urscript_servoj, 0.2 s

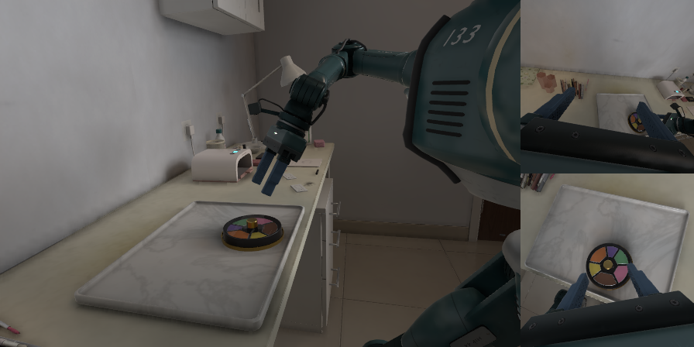R joints 108 51 -113 133 -115 58 60, 419 -126 127, 44 24 -86, 50 -87 1, 70. L joints 12 105 36 137 97 -59 -131, 381 234 423, 83 -29 -47, -29 -95 8, 110. Torso joints 307. Base. Camera 242 510 332, 26 -93 -27, -96 -26 -6
servoj([1.8839, 0.8901, -1.9750, 2.3146, -2.0077, 1.0196, 1.0429]) # right
rq_move(93) # right
servoj([0.2034, 1.8356, 0.6236, 2.3847, 1.6959, -1.0346, -2.2908]) # left
rq_move(0) # left
set_torso([0.307])
set_base([0.000, 0.000, 0.0000])

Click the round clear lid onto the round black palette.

servoj([1.9753, 0.9559, -1.9236, 2.3805, -1.8704, 1.0844, 0.9924]) # right
rq_move(0) # right
servoj([0.2026, 1.8332, 0.6212, 2.3875, 1.6917, -1.0345, -2.2890]) # left
set_torso([0.308])
set_base([0.000, 0.000, -0.0001])
